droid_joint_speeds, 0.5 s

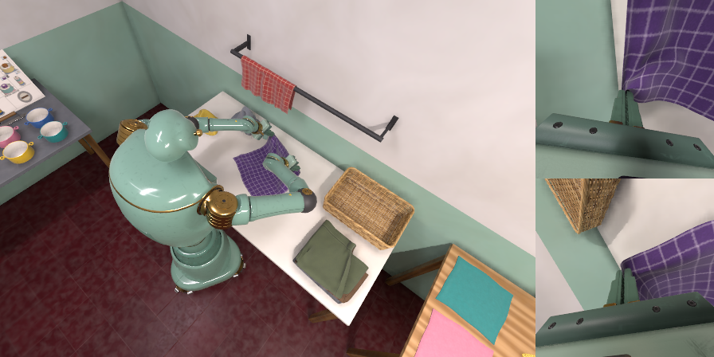R joints 82 40 -106 106 53 -96 48, 559 -245 151, 67 -32 -67, -61 29 -74, 2. L joints 59 9 -64 59 43 -49 -50, 677 18 112, 66 -31 -68, -62 29 -73, 2. Torso joints 368. Base. Camera -155 -552 1288, 43 29 -86, 64 -77 6

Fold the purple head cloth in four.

[-0.03, 0.03, -0.02, -0.06, -0.13, 0.10, -0.03, 0.97, 0.02, -0.11, -0.02, -0.20, -0.07, 0.15, -0.05, 1.00, 0.000, 0.000, 0.000, 0.000]
